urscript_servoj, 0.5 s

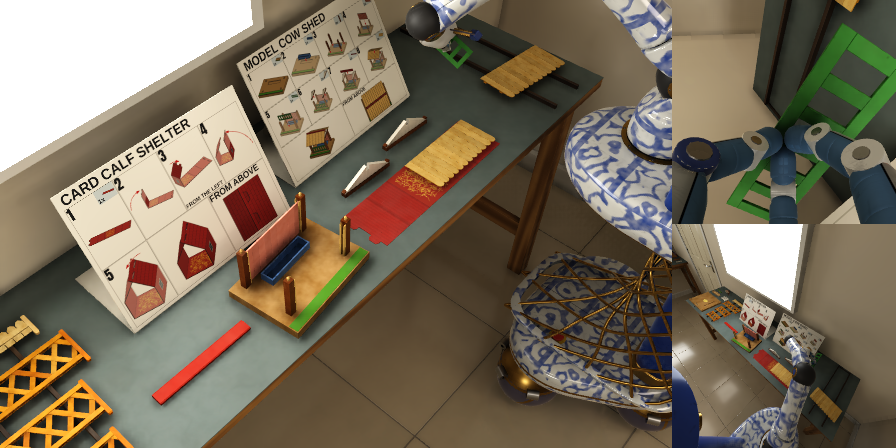R joints -15 44 31 86 -70 91 -17, 571 116 197, 31 -74 -59, 26 67 -70, 3, tips 0 -10 145, 9 4 146, -8 4 146. Torso joints 514. Base. Camera -276 1367 1207, 46 -48 -75, -72 -69 0
servoj([-0.2536, 0.7704, 0.5432, 1.4953, -1.2160, 1.5852, -0.3035])
rq_move(249)
set_thumb([0.000, -0.010, 0.145])
set_index([0.009, 0.004, 0.146])
set_middle([-0.008, 0.004, 0.146])
set_torso([0.514])
set_base([0.000, 0.000, 0.0000])

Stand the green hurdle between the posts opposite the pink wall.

servoj([-0.2542, 0.7715, 0.5430, 1.4935, -1.2161, 1.5855, -0.3035])
rq_move(255)
set_thumb([0.000, -0.004, 0.142])
set_index([-0.002, -0.001, 0.140])
set_middle([0.002, -0.001, 0.140])
set_base([-0.004, 0.015, 0.0000])
